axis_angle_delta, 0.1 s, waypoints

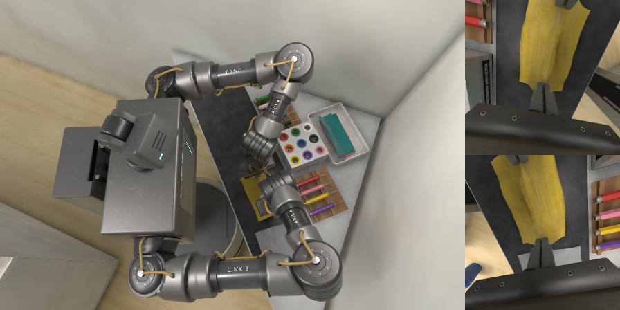R 383 -56 883, 0 0 -100, 94 34 0, 2. L 335 70 883, 0 0 -100, -94 -34 0, 2. Base. Camera 300 -262 1969, -4 35 -93, 100 -2 -6

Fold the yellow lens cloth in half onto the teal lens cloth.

right position: 0.1 -0.1 2.4; rotation: -0.76 -0.21 -0.61 0.4; gripper: 0.5
left position: 0.3 -0.1 2.4; rotation: 0.89 -0.45 0.01 0.4; gripper: 0.5
